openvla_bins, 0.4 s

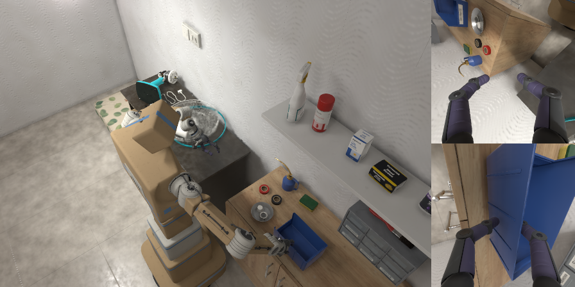R 372 536 1672, 46 32 83, 67 -74 -9, 13, tips 0 -15 145, 0 15 146. L -7 52 1947, 65 68 35, -64 23 73, 50, tips 0 34 146, 0 -33 146. Camera 1714, -5 -66 -75

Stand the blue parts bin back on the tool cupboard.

113 92 74 127 126 128 131 128 117 129 128 139 129 128 128 128 128 128 128 102 128 128 128 128 128 128
